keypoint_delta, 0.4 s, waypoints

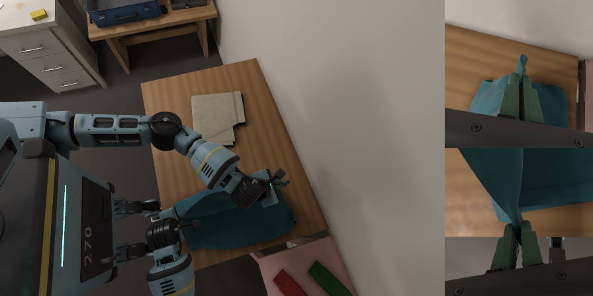R -164 834 18, 1 98 21, 37 19 -91, 8. L 207 743 136, 66 71 23, 30 3 -95, 3. Base. Camera 1763, 0 94 35, 100 0 0

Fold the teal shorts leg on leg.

R508510483498498505494498514 L506511480499499506502499497 B500500500
